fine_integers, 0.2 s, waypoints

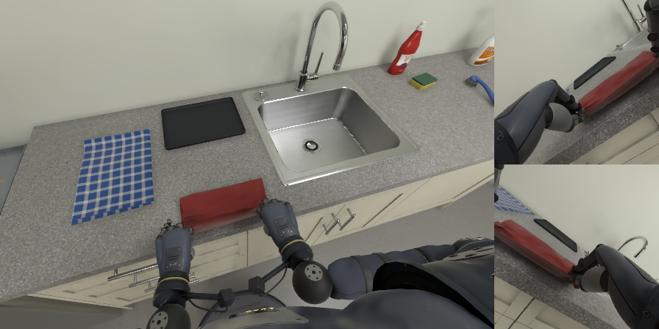R 351 -117 47, 57 6 -82, 81 8 58, 0, tips 16 46 124, 23 53 127, 4 50 125, -12 47 122, -28 49 109. L 343 82 48, 57 -5 -82, -82 6 -57, 0, tips 14 -39 124, 22 -48 125, 3 -45 125, -12 -46 122, -27 -86 110. Base. Head -14 54. Camera 121 -18 615, 57 -14 -81, -24 -97 0
35101,-11747,4711,17811,19748,6243,0,1586,4617,12384,2331,5302,12651,445,5006,12506,-1221,4714,12172,-2786,4874,10898,34270,8192,4813,-18053,19537,-6171,0,1409,-3902,12432,2163,-4843,12507,346,-4514,12462,-1211,-4643,12177,-2750,-8619,11006,0,0,0,-2429,9441

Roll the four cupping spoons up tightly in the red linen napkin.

35121,-11777,4705,17808,19745,6238,0,1974,7717,10594,1924,3105,11586,503,4157,12060,-1220,4784,12171,-2776,4870,10899,34234,8149,4892,-18029,19511,-6196,92,1948,-7285,10647,1847,-2924,11559,520,-3690,11985,-1222,-4756,12173,-2775,-8904,10895,2,0,-1,-2416,9439
